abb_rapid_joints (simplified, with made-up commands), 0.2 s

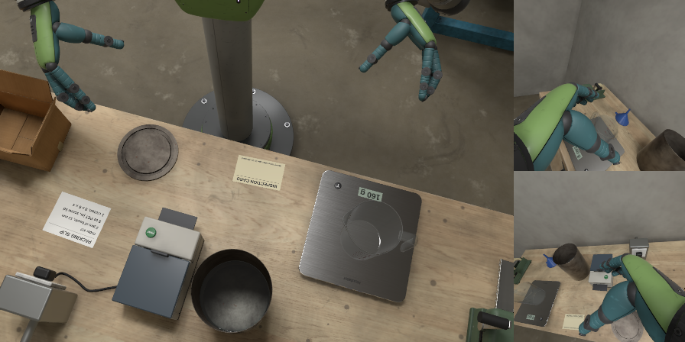R joints 98 43 -50 107 86 -89 99, 507 -91 1365, 3 74 -67, 95 -24 -22, 96, tips 15 -12 123, 21 106 124, 4 106 125, -13 107 122, -28 104 102. L joints -10 73 60 143 59 -93 112, 400 410 1308, 81 -30 -51, -40 -91 -10, 96, tips 15 12 123, 21 -106 124, 4 -106 125, -13 -107 122, -28 -104 102. Camera 874 230 2033, -34 -5 -94, -16 99 0
T_ROB_R: MoveAbsJ [97.6,42.7,-49.9,106.5,85.7,-89.4,99.4], v10, fine, tool0;
T_ROB_R: g_MoveTo 96.0;
T_ROB_R: Set_thumb [14.9,-12.0,123.1];
T_ROB_R: Set_index [21.1,105.6,124.2];
T_ROB_R: Set_middle [3.9,106.3,125.3];
T_ROB_R: Set_ring [-12.6,106.7,121.6];
T_ROB_R: Set_little [-28.1,104.3,102.2];
T_ROB_L: MoveAbsJ [-9.8,73.5,59.8,143.0,58.8,-92.7,112.2], v10, fine, tool0;
T_ROB_L: g_MoveTo 96.0;
T_ROB_L: Set_thumb [15.0,11.9,123.1];
T_ROB_L: Set_index [21.1,-105.6,124.2];
T_ROB_L: Set_middle [4.0,-106.2,125.3];
T_ROB_L: Set_ring [-12.6,-106.9,121.5];
T_ROB_L: Set_little [-28.2,-104.3,102.2];

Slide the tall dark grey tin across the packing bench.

T_ROB_L: Set_ring [-12.6,-105.9,121.5];
